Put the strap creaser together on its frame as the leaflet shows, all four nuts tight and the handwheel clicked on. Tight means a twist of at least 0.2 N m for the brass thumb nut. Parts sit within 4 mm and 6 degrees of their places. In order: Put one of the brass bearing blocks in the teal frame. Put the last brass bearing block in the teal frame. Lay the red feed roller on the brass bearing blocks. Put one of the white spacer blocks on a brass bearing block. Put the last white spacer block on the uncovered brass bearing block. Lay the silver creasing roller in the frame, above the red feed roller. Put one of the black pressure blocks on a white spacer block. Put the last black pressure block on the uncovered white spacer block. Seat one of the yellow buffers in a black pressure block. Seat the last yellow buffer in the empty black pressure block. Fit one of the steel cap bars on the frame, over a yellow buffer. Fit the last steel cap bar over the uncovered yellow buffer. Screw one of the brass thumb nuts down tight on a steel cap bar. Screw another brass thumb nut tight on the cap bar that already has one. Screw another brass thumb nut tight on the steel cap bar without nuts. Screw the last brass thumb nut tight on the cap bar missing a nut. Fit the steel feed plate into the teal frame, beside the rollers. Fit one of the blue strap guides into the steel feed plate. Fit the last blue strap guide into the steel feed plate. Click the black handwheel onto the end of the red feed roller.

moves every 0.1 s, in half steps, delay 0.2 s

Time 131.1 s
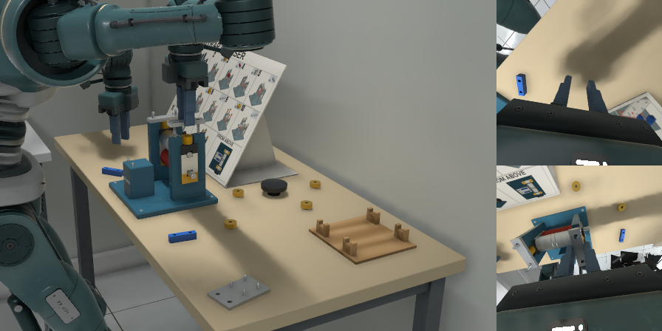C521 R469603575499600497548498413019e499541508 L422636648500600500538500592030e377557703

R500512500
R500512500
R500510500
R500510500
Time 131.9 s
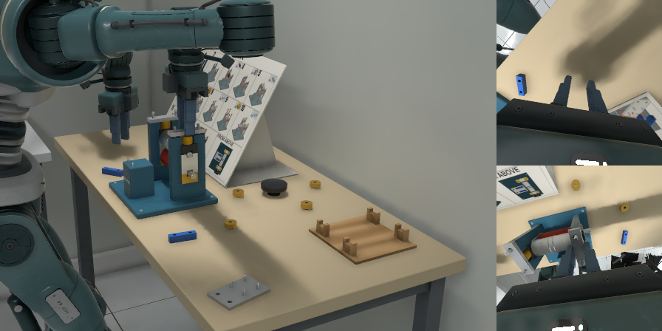C521 R469607575499600497548498412019e499543508 L422636648500600500538500592030e377557703

hold
hold
hold
hold
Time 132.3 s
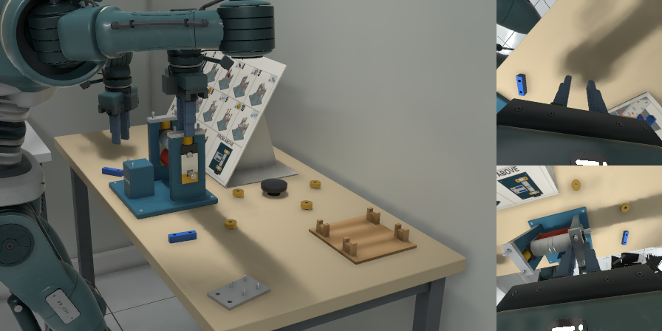C521 R469608575499600497548498412019e499543508 L422636648500600500538500592030e377557703

hold
R500500500500500500515
R500500500500500500510
hold
hold
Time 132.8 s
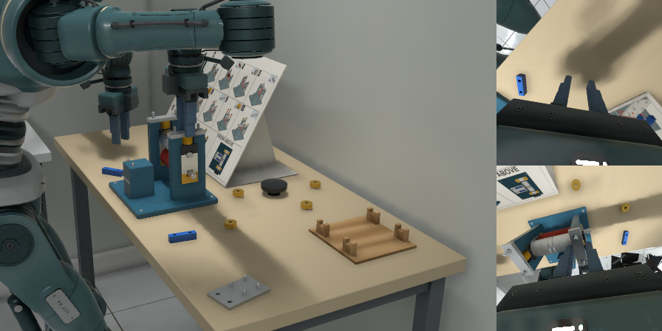C521 R469608575499600498548498412029e499543508 L422636648500600500538500592030e377557703

hold
R502484502
R507460503500500500503
R529442510500496500500
R557438518500490500504
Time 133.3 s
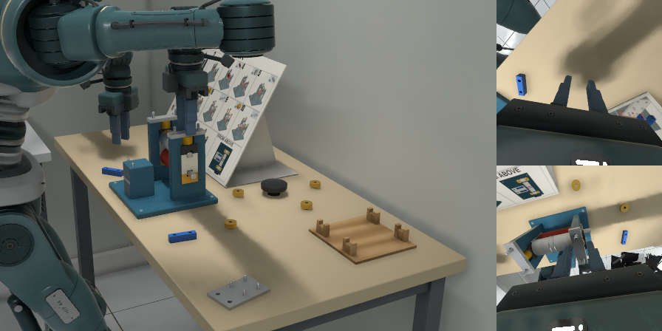C521 R469604576499600498548498413032e499541508 L422636648500600500538500592030e377557703

R573472523502484500500
R573524523502482498500
R562568519500482498500
R549588516502484500505
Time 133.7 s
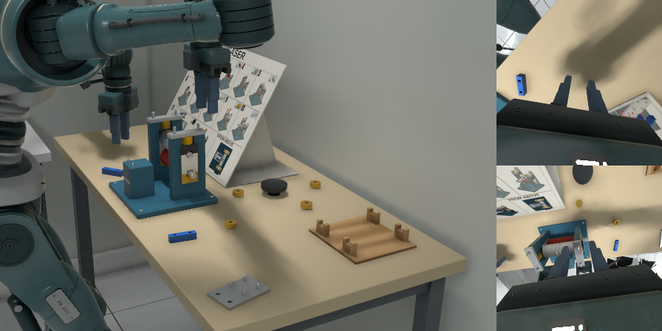C521 R483599580500600498557499418036e499540507 L422636648500600500538500592030e377557703

R540598514502486500500e505540513
R537602510502486498500e506538517
R531594510502488498500
R520584508502492500500
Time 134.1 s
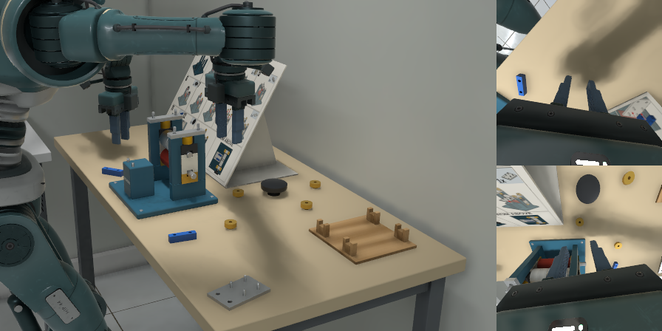C521 R492618583500600499566499425041e500549510 L422636648500600500538500592030e377557703

R511568504
R504554501500498498504
R500536502
R500520500
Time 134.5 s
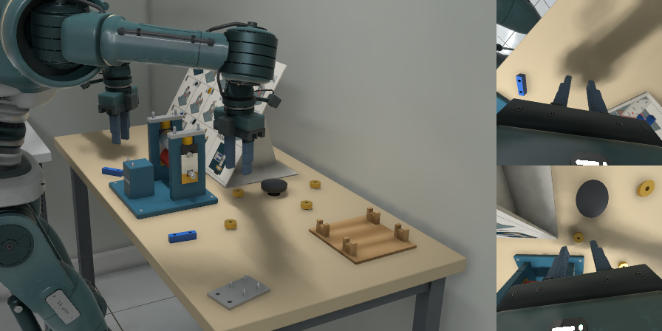C521 R495633584500600499569499427045e500556513 L422636648500600500538500592030e377557703

R500508498502500500497
hold
hold
hold
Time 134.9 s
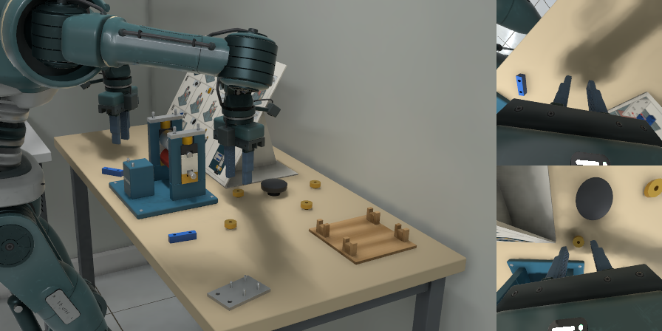C521 R495636584501600500569499428042e500557513 L422636648500600500538500592030e377557703

hold
R500518502
R499536504500500502500
R498544502
R498538500500500500473
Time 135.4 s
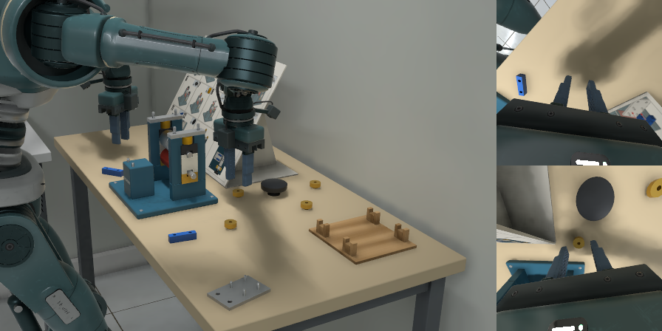C521 R495639585500600500569500428042e500558513 L422636648500600500538500592030e377557703

R500522500
hold
hold
hold
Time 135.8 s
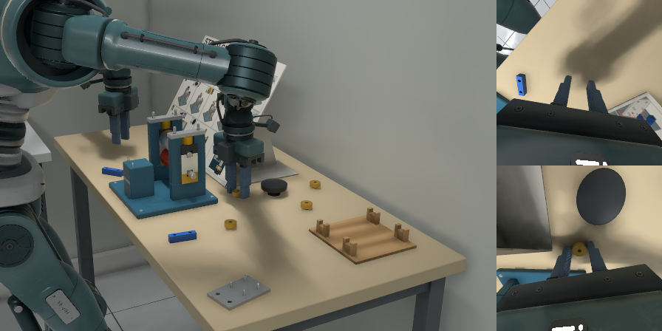C521 R495645585500600500569500428027e500562515 L422636648500600500538500592030e377557703

hold
R500496500
R500474500500500500490
R500448500
R500426500e503458487
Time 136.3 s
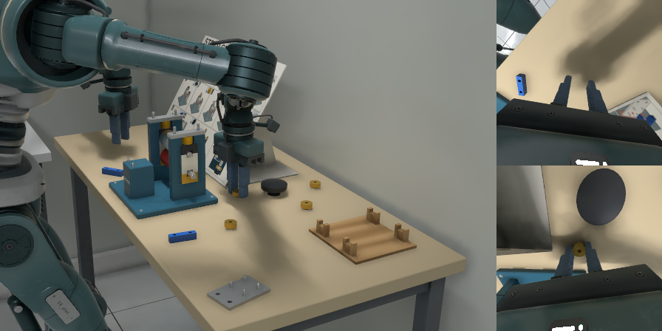C521 R495644585500600500569500428022e500561514 L422636648500600500538500592030e377557703

R500416500
R497410503
R491410504500496502500
R477414507498488502500
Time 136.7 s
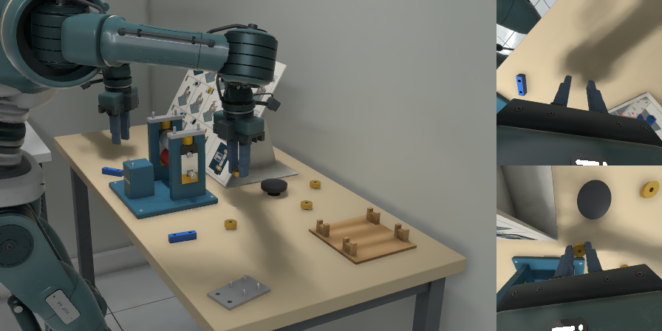C521 R495631585500600500569500428022e500554512 L422636648500600500538500592030e377558703

R462418513498480500500
R439430520500470500500
R420440526500462500500
R408452531500456500500e504470554
